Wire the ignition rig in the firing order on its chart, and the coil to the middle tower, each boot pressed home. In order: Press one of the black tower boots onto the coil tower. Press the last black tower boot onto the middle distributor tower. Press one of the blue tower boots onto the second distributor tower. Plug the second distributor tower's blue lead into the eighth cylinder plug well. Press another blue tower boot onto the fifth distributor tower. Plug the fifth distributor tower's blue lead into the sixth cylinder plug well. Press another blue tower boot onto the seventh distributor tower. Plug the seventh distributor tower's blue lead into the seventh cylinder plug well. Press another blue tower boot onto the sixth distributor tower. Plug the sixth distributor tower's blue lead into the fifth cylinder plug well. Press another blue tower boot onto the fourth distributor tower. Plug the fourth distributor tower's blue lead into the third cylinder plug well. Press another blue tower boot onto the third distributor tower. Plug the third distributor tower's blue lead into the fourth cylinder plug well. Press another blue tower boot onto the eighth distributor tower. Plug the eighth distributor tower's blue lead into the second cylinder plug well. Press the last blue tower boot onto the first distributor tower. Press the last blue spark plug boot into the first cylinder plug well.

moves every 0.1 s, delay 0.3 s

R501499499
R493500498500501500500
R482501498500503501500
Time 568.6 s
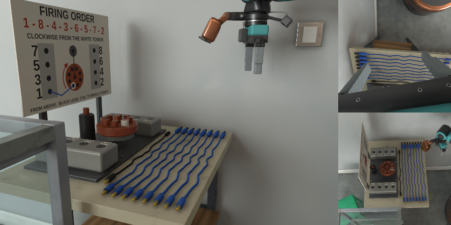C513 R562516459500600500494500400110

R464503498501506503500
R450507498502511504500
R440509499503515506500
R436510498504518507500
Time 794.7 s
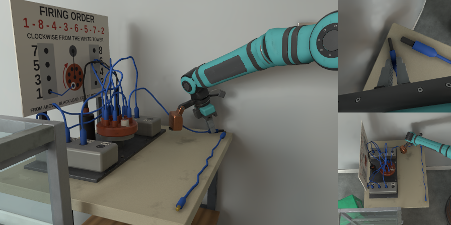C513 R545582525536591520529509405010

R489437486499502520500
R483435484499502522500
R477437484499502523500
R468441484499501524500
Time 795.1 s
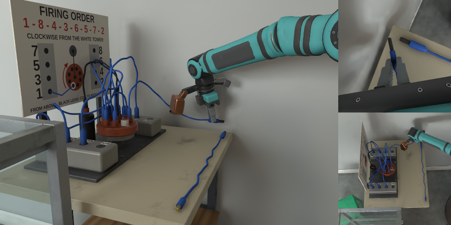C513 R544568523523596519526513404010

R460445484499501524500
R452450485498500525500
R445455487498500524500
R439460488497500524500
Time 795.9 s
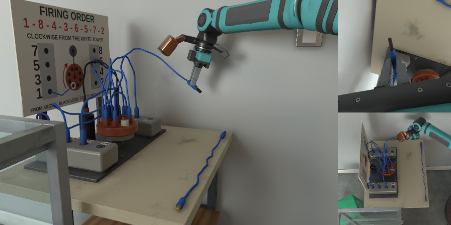C513 R518531513470594516513520403010

R465505502493504523500
R476526506493505523500
R479540507493507522500
R478550508493508522500
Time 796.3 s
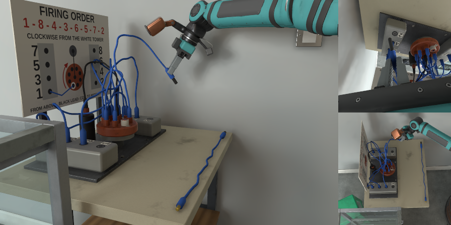C513 R498521511446583511507517402010

R477554508493509521500
R479552507494508519500
R481545506495507515500
R486534504497505511500
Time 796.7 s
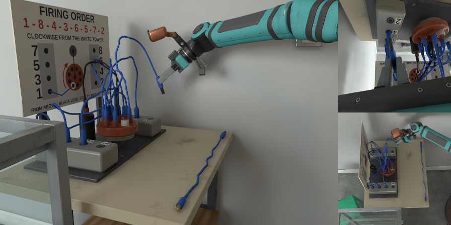C513 R489532514426567509496509401010

R490523502498503508500
R495513500
hold
hold
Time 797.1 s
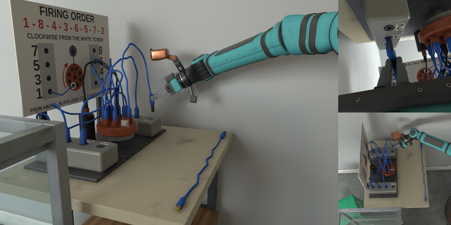C513 R482549516415552512487501401010

hold
hold
hold
R500498499501500502500
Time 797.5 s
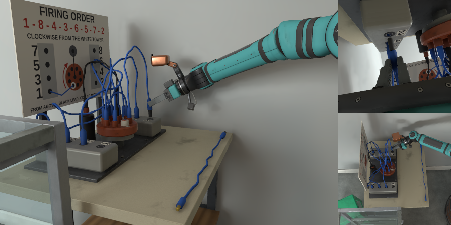C513 R480552517413548513485500401013

R501499499501500504500
hold
R501500498500500503500
R500502498
R500504498
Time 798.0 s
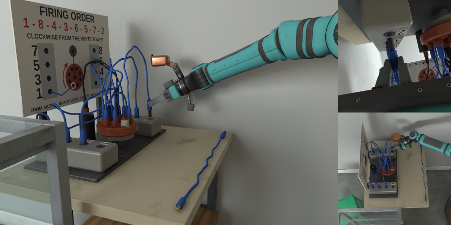C513 R480552517413547513485500401015

R501505499
R501504499
R500503500
hold
